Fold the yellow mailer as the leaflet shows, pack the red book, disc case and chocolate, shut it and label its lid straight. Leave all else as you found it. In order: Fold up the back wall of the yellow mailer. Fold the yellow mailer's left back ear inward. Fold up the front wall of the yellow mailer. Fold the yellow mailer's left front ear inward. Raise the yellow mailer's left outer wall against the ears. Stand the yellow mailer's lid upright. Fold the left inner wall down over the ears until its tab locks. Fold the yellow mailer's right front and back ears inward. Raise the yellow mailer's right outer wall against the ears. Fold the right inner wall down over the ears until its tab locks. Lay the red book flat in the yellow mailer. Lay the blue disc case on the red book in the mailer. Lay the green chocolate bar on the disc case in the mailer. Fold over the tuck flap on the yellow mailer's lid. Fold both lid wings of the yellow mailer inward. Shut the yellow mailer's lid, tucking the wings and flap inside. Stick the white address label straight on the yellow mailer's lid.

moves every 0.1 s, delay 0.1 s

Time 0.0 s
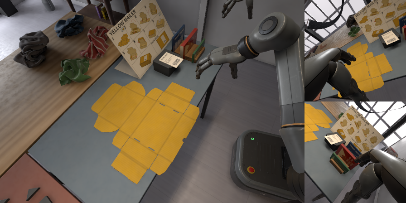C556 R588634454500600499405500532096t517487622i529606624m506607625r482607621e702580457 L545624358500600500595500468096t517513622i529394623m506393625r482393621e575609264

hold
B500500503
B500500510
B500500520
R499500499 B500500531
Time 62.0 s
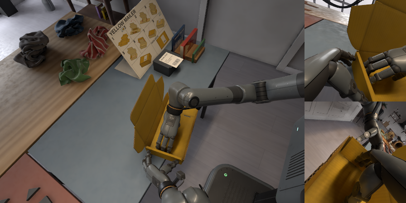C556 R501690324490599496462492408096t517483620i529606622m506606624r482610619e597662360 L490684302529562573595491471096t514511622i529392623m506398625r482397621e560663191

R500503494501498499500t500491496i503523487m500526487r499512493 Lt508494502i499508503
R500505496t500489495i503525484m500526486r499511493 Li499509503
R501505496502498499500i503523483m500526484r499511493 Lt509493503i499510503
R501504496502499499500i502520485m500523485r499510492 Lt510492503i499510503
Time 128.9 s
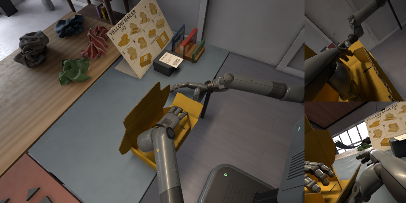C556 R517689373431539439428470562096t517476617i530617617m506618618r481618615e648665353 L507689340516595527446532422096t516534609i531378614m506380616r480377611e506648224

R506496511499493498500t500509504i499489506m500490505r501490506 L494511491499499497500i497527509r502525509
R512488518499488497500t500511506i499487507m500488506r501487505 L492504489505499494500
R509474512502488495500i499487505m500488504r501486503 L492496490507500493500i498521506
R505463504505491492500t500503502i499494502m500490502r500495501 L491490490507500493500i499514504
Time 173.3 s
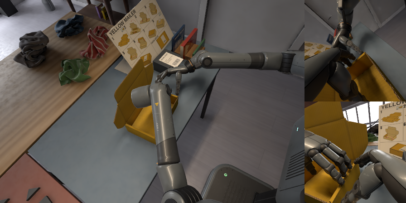C556 R500680386458564435411487544095t517491623i529601625m506603625r482602621e628646384 L493675366498599510451508413096t517517620i530390621m506399625r482389619e505641257

Lm500494499
R501499500 Lm500494498
Lm500495498
Lm500496499
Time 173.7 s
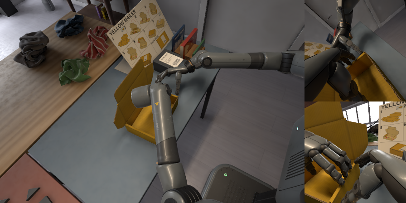C556 R500680386458563435411487544095t517491623i529602625m506603625r482602621e628646384 L493675366497599510451507413096t517517620i530390621m506393624r482389619e505641257

hold
hold
R507495507t500507501i500495500m500495500r500496500 L498482496500499500500
R513490513501500499500t500513501i499490500m500490500r501490500 L495466491500497500500
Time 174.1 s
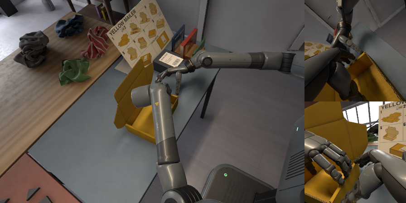C556 R500680386459563435411487544095t517491623i529602625m506603625r482602621e629646384 L493675366497600509451507413096t517517620i530390621m506389623r482389619e505641257

R512484512506498495500t500513500i499489500m500488500r501489500 L493471483499492499500
R508481507511497491500t499509499i499490499m500488500r501489500 L492485477498487498500
R505478506514496489500t499509500i499490500m500488500r501489500 L490492475498485497500
R505479505514496488500t500505500i500497500m500498500r501493500 L490493475499485497500
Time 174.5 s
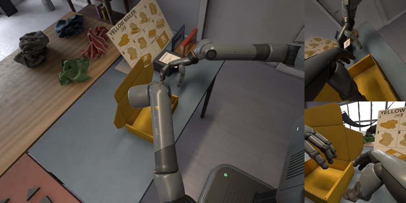C556 R505673391466574442409490540066t517506624i527588625m506589625r484589621e631639388 L490664358498600508464506407096t517517620i530390621m506389623r482389619e502641251

R506479506514496488500t501517499i499492500m500495499r500495500 L489492474499485497500
R507481506514496490500t500499500i500500499m500499500 L489493473499484498500
R508484505513498493500t500510499i499492499m500494499 L485496468499483499500
R508488503511500496500t500495500i500501500m500498500 L481500463500482499500
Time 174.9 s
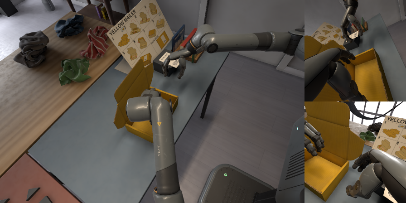C556 R508665395482589458406497533051t517515624i527582624m506584624r484583621e630629394 L485661346500600506488506401096t517517620i530390621m506389623r482389619e502644239

R509492502510501498500t500497500i500500501 L478503459501481500500
R510494501508501500500 L478505458501482501500
R511495501508502501500 L477505458500482501500
R511495502508502501500 L477505459501482500500
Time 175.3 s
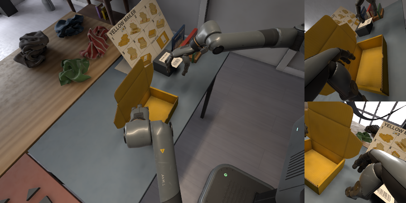C556 R513661396484595472406494534053t517512624i527582625m506582624r484583621e633625395 L475662327498600507517508402096t517517620i530390621m506389623r482389619e506647223

R510496502508502501500 L477506458501482500500
R509495501508501501500e512490500 L477505459501482501500
R510495501508501501500e513491499 L476505458501481501500
R511495501508502501500e512494498 L476505458501481501500
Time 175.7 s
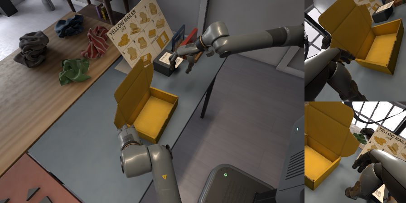C556 R517659398481597484407488536053t517512624i527582625m506582624r484583621e639622395 L465664309495599509544510411096t517517620i530390621m506389623r482389619e513649208

R510495501508502501500 L477505459501482501500
R510495502508502501500 L477506459500482501500
R510495502508502501500 L477505459500482501500
R510496502508502501500 L477505458501482501500
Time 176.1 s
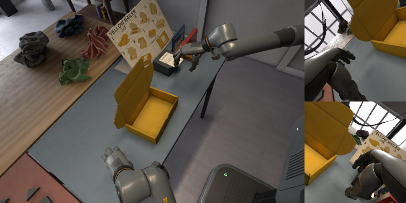C556 R522657399479598497409481537053t517512624i527582625m506582624r484583621e644620394 L455667290492599508567512427096t517517620i530390621m506389623r482389619e521651197

R510496502508502501500 L477505458501482501500
R509496501507501501500 L479505462501483501500
R505497500504501500500 L487503477500489501500
R502499500
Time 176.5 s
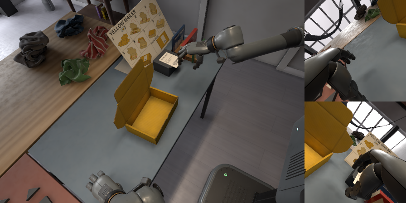C556 R526655400477597509410476537053t517512624i527582625m506582624r484583621e649618392 L445669273488599508583514447096t517517620i530390621m506389623r482389619e528652191

R500501501500500500500
L500501501
hold
Le504508509
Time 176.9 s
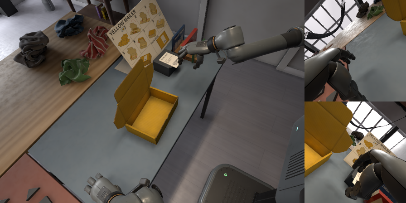C556 R526655400477597509410476537053t517512624i527582625m506582624r484583621e649618392 L445669272488599507584514448096t517517620i530390621m506389623r482389619e529652191

Le508518518
Le509521522
L500499501e509520524
Le508516522
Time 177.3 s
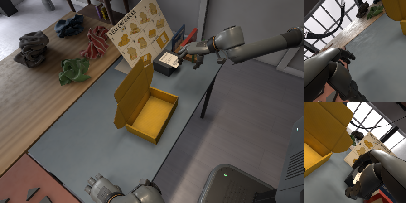C556 R526655400477597509410476537053t517512624i527582625m506582624r484583621e649618392 L445669272488599507584514448096t517517620i530390621m506389623r482389619e531658197

hold
hold
hold
Re500507498
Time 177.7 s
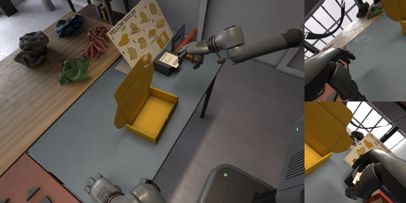C556 R526655400477597509410476537053t517512624i527582625m506582624r484583621e649618392 L445669272488599507584514448096t517517620i530390621m506389623r482389619e533662203

Re498523494
Re496535490
Re494539487
R500499500e491539485
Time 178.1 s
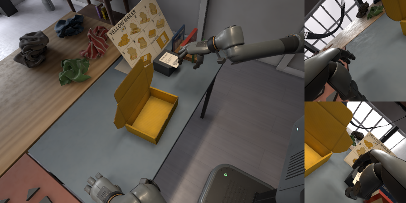C556 R526655400477597509410476537053t517512624i527582625m506582624r484583621e649627389 L445669272488599507584514448096t517517620i530390621m506389623r482389619e533662203

R500499500501500500500e489538483
Re486537481
Re484535479
R500500501e482533478
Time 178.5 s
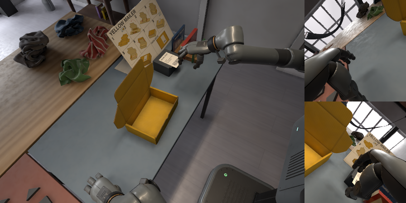C556 R526655400477597509410475537053t517512624i527582625m506582624r484583621e644644382 L445669272488599507584514448096t517517620i530390621m506389623r482389619e533662203

Re479532476
Re477530475
Re477526475
Re485515484
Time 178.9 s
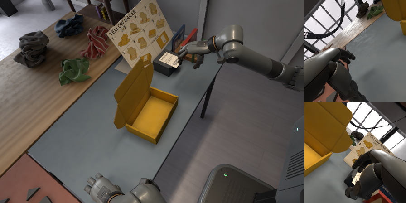C556 R526655400477597509410475536053t517512624i527582625m506582624r484583621e635658371 L445669272488599507584514448096t517517620i530390621m506389623r482389619e533662203

hold
R501500500
hold
hold
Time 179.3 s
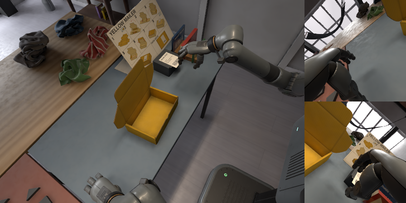C556 R526655400477597509410476536053t517512624i527582625m506582624r484583621e632662367 L445669272488599507584514448096t517517620i530390621m506389623r482389619e533662203

B501500499
B510500498
B525500495
B539500493
